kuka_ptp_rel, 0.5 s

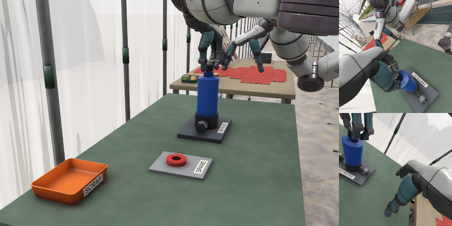R joints 76 36 -27 128 38 -111 44, 669 -180 954, 0 0 -100, 100 0 0, 119, tips 21 -14 152, 30 130 154, 6 130 155. L joints 129 36 -90 84 126 -76 -64, 761 58 996, 1 0 -100, 32 95 1, 40, tips 21 -28 153, 34 -88 154, 9 -88 154. Torso joints 345. Base. Camera 556 1124 1171, 29 -91 -31, -95 -31 1

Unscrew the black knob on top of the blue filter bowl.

R: PTP_REL {A1 -0.22, A2 -0.03, A3 -0.21, A4 -0.02, A5 -0.23, A6 0.14, A7 0.04}
L: PTP_REL {A1 -1.61, A2 -8.52, A3 1.76, A4 -11.03, A5 1.37, A6 -21.43, A7 -28.41}
L: GRIP(19.9)
L: SET_thumb({thumb_x 0.5, thumb_y -11.7, thumb_z -0.3})
L: SET_index({index_x 0.0, index_y 11.3, index_z 0.0})
L: SET_middle({middle_x 0.0, middle_y 11.3, middle_z 0.0})
SET_torso({t1 2.3})
